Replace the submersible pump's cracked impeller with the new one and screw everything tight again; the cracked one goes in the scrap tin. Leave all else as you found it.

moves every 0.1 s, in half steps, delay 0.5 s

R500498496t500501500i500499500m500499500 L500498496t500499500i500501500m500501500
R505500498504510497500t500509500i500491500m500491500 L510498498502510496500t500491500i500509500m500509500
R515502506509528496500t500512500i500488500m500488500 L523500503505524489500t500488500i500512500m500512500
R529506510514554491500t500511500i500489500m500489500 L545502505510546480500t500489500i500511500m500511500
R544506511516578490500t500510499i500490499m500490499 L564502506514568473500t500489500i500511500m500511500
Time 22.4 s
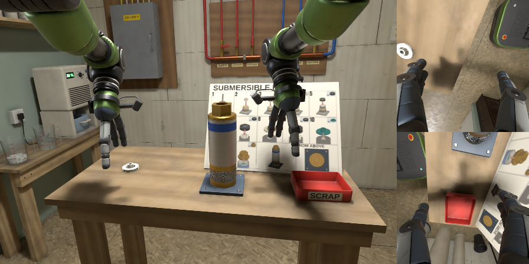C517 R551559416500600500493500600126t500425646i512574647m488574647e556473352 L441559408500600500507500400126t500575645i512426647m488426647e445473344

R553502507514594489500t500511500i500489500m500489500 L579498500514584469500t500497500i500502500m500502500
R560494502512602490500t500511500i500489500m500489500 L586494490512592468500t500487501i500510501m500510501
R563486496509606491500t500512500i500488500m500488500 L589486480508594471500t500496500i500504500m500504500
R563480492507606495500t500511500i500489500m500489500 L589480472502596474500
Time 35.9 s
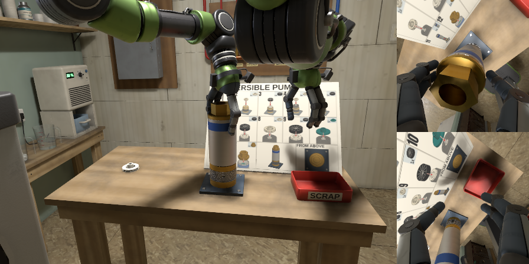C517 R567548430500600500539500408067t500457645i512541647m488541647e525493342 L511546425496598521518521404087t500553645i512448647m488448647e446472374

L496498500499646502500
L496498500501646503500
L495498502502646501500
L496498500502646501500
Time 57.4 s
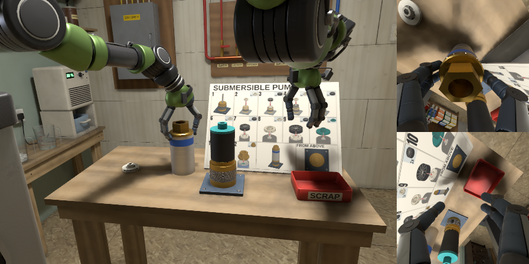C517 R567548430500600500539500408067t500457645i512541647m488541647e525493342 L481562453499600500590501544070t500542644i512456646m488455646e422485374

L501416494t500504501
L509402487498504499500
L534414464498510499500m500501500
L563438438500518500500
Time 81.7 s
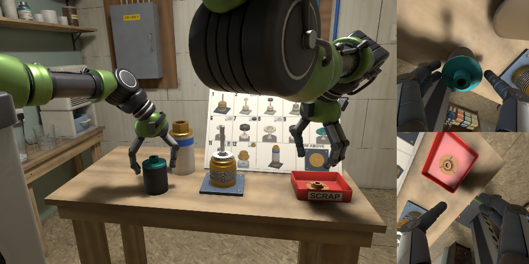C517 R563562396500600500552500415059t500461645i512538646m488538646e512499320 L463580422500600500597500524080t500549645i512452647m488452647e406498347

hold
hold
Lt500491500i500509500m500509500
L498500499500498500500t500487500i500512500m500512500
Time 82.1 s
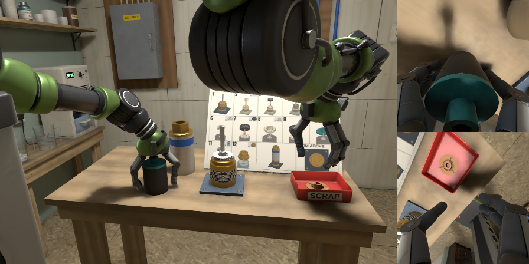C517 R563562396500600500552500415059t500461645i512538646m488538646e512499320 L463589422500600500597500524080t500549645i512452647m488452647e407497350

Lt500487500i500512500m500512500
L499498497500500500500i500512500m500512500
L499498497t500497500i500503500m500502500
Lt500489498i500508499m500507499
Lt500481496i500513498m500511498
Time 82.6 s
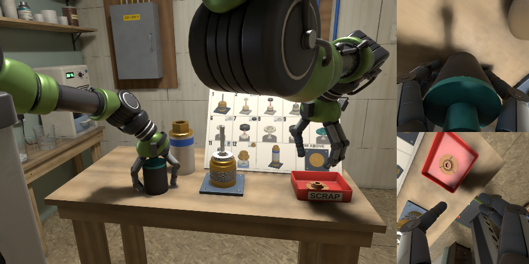C517 R563562396500600500552500415059t500461645i512538646m488538646e512499320 L463590422500600500597500524073t500545645i512456647m488456647e407497350

L498496499t500480496i500514498m500513498
L498478499t500479496i500516497m500515497
L498454499t500480496
L503428499
L507412499
L525400499501502498500
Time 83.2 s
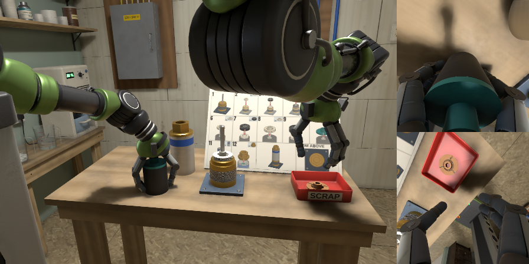C517 R563562396500600500552500415059t500461645i512538646m488538646e512499320 L463590422500600500597500525060t500539645i512461647m488462647e407497350

L542396501
L563400503500504500500
L580406505
L590414504500504500500
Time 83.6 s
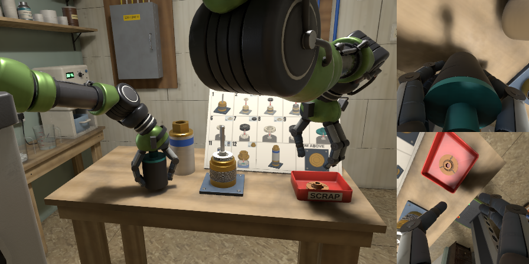C517 R563562396500600500552500415059t500461645i512538646m488538646e512499320 L463583422500600500597500525060t500538645i512461647m488462647e406498348

L594416506500504500500
L592418505500506500500
L592418505
L592418505500504500500
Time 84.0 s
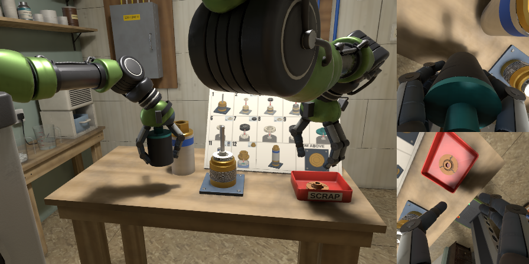C517 R563562396500600500552500415059t500461645i512538646m488538646e512499320 L470566423500600500597499523060t500538645i512461647m488462647e406498346

L592420505500504500500
L592440505501504498500
L589466503499504497500
L564504502
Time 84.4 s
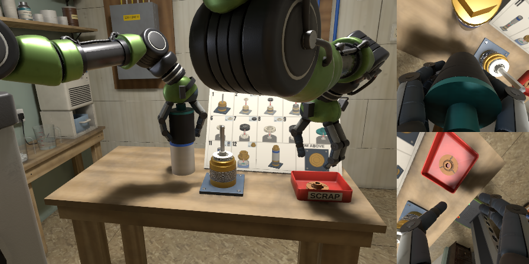C517 R564562396500600500552500415059t500461645i512538646m488538646e512499320 L488550424500600500598500520060t500538645i512461647m488462647e417494355

L534532499500502500500
L508534497
hold
hold
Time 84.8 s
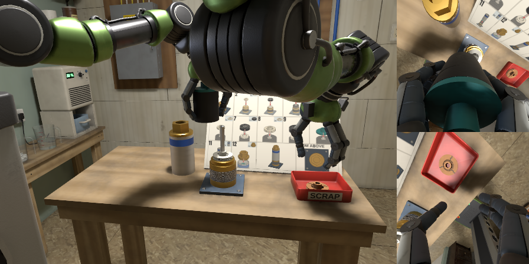C517 R564562396500600500552500415059t500461645i512538646m488538646e512499320 L503539425500600500598500518060t500538645i512461647m488462647e425490360

L496498498
hold
L498500499
L498512499
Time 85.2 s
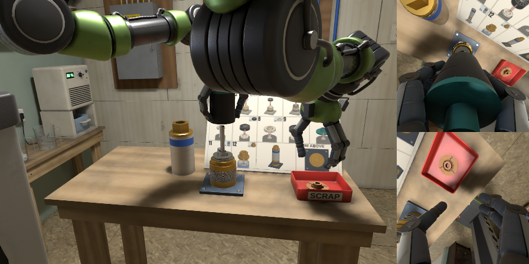C517 R564562396500600500552500415059t500461645i512538646m488538646e512499319 L512542426500600500599500517060t500538645i512461647m488462647e431486363

L498524499
L496534498
L496538498
L496540498
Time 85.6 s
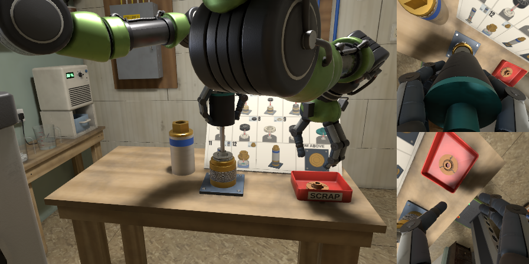C517 R563562396500600500552500415059t500461645i512538646m488538646e512499319 L512543426500600500599500517060t500538645i512461647m488462647e431486363

L499540497
L499540497
L497538496
L496538498
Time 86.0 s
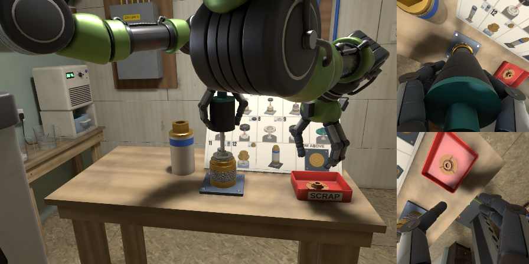C517 R564562396500600500552500415059t500461645i512538646m488538646e512499319 L512548426500600500599500517060t500538645i512461647m488462647e431486363

L496538498
L498538499
L498538499
L498536499
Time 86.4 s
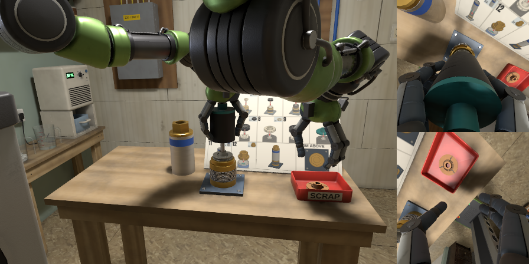C517 R563562396500600500552500415059t500461645i512538646m488538646e512499319 L512555426500600500599500517060t500538645i512461647m488462646e432486364

L496532498
L496520498
hold
hold
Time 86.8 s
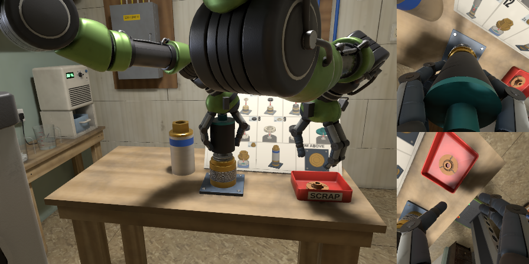C517 R563562396500600500552500415059t500461645i512538646m488538646e512499319 L512563426500600500599500517060t500538645i512461647m488462646e433485365

hold
Lt500485498i500513499m500511499
L499500497500498500500t500495500i500504500m500504500
Lt500501500i500499500m500499500
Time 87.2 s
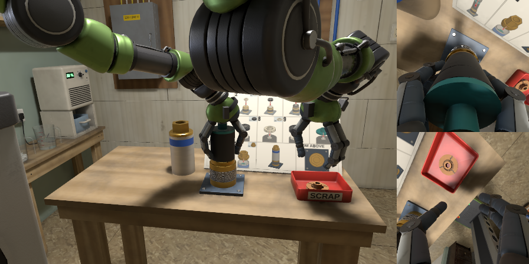C517 R563562396500600500552500415059t500461645i512538646m488538646e512499319 L512568426500600500599500517060t500538645i512461647m488462646e435483367

L499494497501500498500t500502500i500498500m500498500
L498472499t500503500i500497500m500497500
L498446499t500504500i500496500m500496500
L498418499t500512500i500489500m500489500
L495402497t500514500i500488500m500488500
L494390499t500511500i500491500
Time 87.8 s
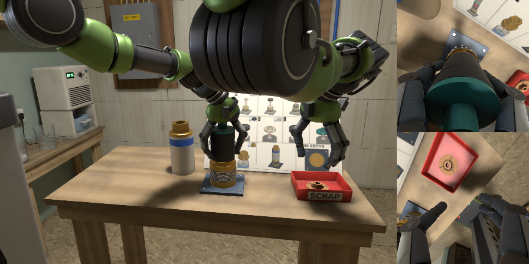C517 R563562396500600500552500415059t500461645i512538646m488538646e512499320 L512568426500600500598500517062t500539645i512460647m488461647e435483367

L488392505499498502500
L465420529499488502500
L436456555499476502500
L411490576497466501500
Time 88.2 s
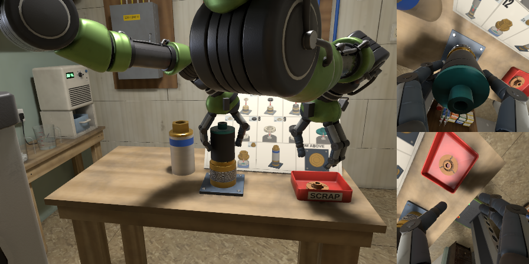C517 R564562396500600500552500415059t500461645i512538646m488538646e512499320 L512560426500600501599499517072t500544645i512455647m488456647e432485365

L403508583498462499500
L400516586500462500500
L403520583502464501500
L415516573502468501500
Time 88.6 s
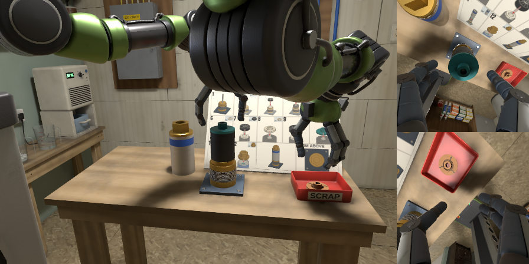C517 R563562396500600500552500415059t500461645i512538646m488538646e512499320 L510543427500600501598499519091t500555645i512446647m488447647e430487363

L432514557502474501500
L457508536502484501500
hold
hold
